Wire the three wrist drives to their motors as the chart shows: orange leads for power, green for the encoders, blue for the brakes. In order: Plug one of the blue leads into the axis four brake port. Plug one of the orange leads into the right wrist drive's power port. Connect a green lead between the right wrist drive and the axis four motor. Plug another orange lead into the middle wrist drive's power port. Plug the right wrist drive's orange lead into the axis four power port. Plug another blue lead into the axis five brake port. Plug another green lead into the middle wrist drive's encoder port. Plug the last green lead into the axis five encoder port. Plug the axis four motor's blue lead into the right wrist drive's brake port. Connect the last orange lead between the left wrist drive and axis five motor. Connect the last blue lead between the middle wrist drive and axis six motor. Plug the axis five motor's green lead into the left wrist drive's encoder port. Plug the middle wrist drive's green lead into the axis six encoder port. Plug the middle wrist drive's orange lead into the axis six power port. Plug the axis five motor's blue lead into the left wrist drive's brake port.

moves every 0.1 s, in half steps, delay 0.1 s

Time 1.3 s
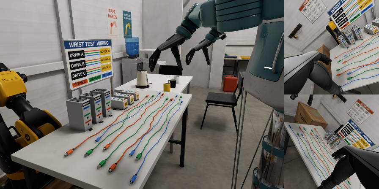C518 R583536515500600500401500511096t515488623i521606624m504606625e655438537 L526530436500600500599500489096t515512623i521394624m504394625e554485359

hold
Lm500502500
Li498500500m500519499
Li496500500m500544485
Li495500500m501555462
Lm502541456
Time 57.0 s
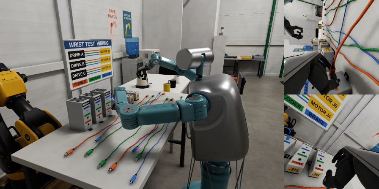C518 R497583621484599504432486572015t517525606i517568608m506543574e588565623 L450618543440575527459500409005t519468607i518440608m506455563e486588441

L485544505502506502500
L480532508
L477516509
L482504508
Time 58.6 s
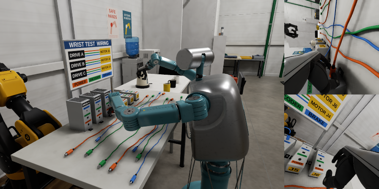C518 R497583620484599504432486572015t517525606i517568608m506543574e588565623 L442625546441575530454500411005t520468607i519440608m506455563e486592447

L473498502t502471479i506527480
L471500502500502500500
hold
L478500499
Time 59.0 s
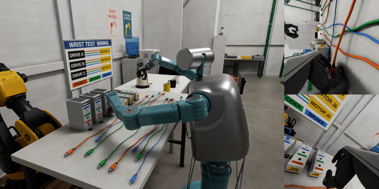C518 R498583620484599504432486572015t517525606i517568608m506543574e588565623 L441625547442575532451500413005t522467606i518440608m506455563e487592449

hold
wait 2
L492500498502494502500e497492493
L505500497e497490485
L507500497
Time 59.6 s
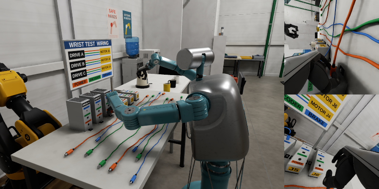C518 R497583621484599504432486572015t517525606i517568608m506543574e588565623 L441625547441574531453499412005t522467607i518440608m506455563e486591447

L505500497500498498500
hold
hold
hold
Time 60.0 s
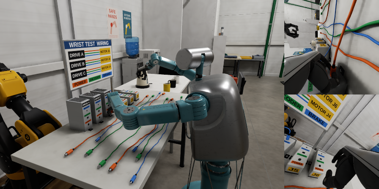C518 R497583621484599504432486572015t517525606i517568608m506543574e588565623 L441624546441574531454500411004t522467607i518440609m506455563e486591447

Rt500501500i500499500 L500500498t500484491i504516491
Rt500503499i501497499m500500498 L498500500t500501500i500501500
Rt500501500i500499500m500501500 L496500501i500499500
Lt500502500i500498500
Rm500500501 L498496500t500502500i500497500
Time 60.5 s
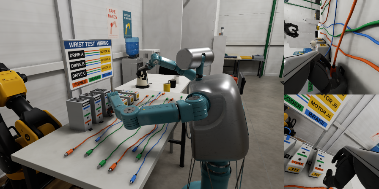C518 R497583620484599504432486572013t517527606i517567607m506544574e588565623 L441624546441575531454500411007t522469608i518438609m506455563e486591447

R500502502 L502488498t500503500i500497500
R506506510502498498500 L512474492t498506501i499493499m500501504
R513512517505496495500 L526462483500498500500t497504500i499495499m500502507
R519518525510494492500 L540450468500488502500t497502499m500502507
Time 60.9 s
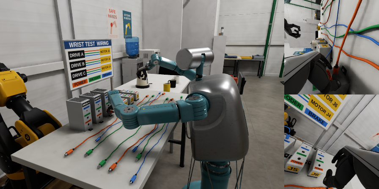C518 R498585622485599506430486570013t517527606i517567608m506543574e589565623 L443620545441574530454500411014t520474608i517432608m506457566e486588444

R522522531513492489500 L548444451500478500500t498500498m500500506
R525524534513492487500 L540450441500470500500t498500499i500501500m500499505
R523524534515492487500 L526464438500466500500
R523524534515492487500 L512476437500462500500
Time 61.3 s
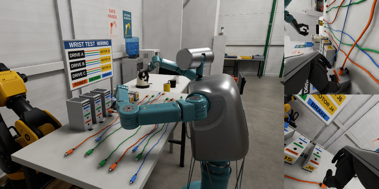C518 R503589630493599515425485565013t517527606i517567608m506543574e593567625 L451610533435574518473499404014t517474606i517432608m506457573e486583432

R523524534515492487500 L505484433500462500500
R523524536515492487500 L495488431498462502500
R523524534515492487500 L489492430498462502500
R523524534515492487500 L483496429500462500500e508490465
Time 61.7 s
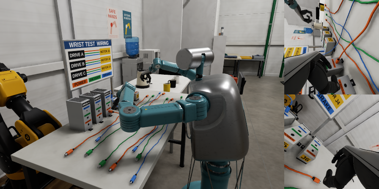C518 R509594637501597525420486559013t517527606i517567608m506543574e597569626 L450607518432573499500499400014t517474606i517433608m506456574e487582424

R523524534515492487500e526500504 L481498428500462500500
R523524534513492487500e524502503 L477498427498462502500
R523522534513492489500 L477498429498462502500
R523526534515492487500 L477500429500462502500
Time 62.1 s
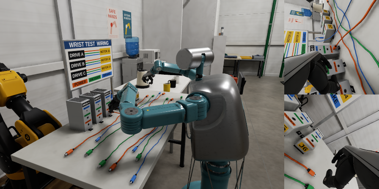C518 R514599645508593535416488552013t517527606i517567608m506543574e602570626 L446606502434573481527499404014t517474606i517433608m506456574e489580417

R523524534515490487500 L479500428500462502500
R524524532515490487500 L479500428500462502500
R524526532515492487500 L479498428498462500500
R522528531515492487500 L479502430498462500500
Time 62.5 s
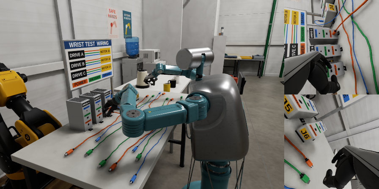C518 R519604652514588546411490545013t517526606i517567608m506543574e606573627 L442606486441572463552499415014t517474606i517433608m506456574e491581412

R522528531515492487500 L479506430500462502500
R524528532515492487500 L478514432500462502500e507500485
R522528531513492487500 L480520434498462502500e505500489
R520530531513492489500 L479526436498462502500
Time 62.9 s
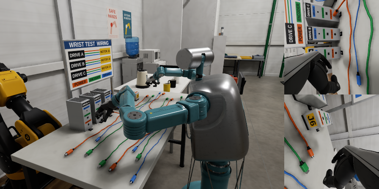C518 R524609659519581556408494539013t517526606i517567608m506543574e609575627 L438609471453571448573499432014t517474606i517433608m506456574e492581409

R520534529515492487500 L481532436500462502500
R521538527515492487500 L480538432500462502500
R521538527513492489500 L479544430500466502500
R517536526508494492500 L481542438498476500500
